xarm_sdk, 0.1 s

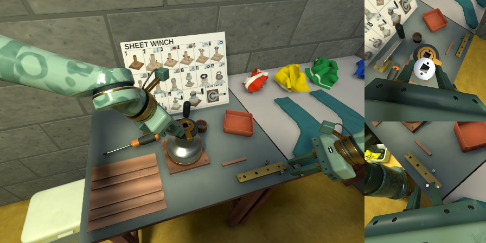R 469 -292 840, 8 57 -82, 99 -14 -1, 24. L 503 64 945, 39 -43 -81, -75 -67 0, 53. Base. Head 6 46. Camera 179 8 1297, 70 7 -72, 10 -100 0
right.set_servo_cartesian([469.2, -291.9, 840.2, -179.6, -35.3, 81.4])
right.set_gripper_position(185)
left.set_servo_cartesian([503.3, 64.5, 944.9, -179.8, -35.7, -48.4])
left.set_gripper_position(410)
base.move(0.0, 0.0, 0.0)
head.move(5.7, 45.7)

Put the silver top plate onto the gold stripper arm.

right.set_servo_cartesian([469.3, -292.1, 840.1, -179.6, -35.3, 81.4])
left.set_servo_cartesian([514.2, 50.4, 944.3, -179.7, -35.8, -48.5])
left.set_gripper_position(372)
head.move(5.8, 45.7)
